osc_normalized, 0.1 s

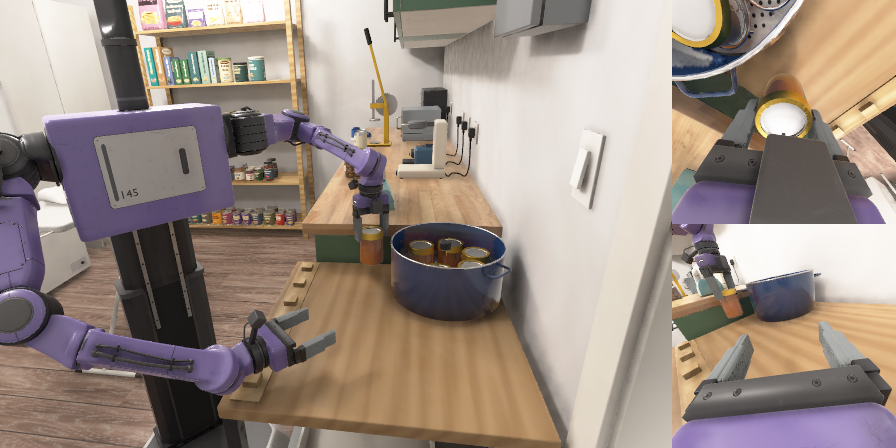R 434 183 88, 3 100 0, 100 -3 0, 92. L 224 528 133, -1 0 -100, -28 -96 1, 72. Base. Camera 1022 -178 586, -75 55 -36, 60 80 -5

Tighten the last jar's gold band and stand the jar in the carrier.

[0.000, 0.000, 0.000, 0.000, 0.000, 0.000, -0.97, 0.068, -0.044, 0.155, 0.000, 0.000, 0.000, -0.30, 0.000, 0.000, 0.000]
